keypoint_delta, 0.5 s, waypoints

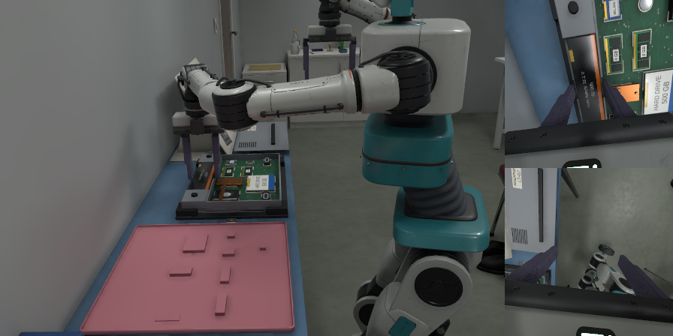R 232 284 1539, 0 100 0, 100 0 -4, 128. L -149 459 1195, 0 100 1, 100 0 -4, 60. Base. Camera 503, -1 35 94, 100 4 0

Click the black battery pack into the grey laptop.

R493506504 L500494500501500499501500499 B500500500
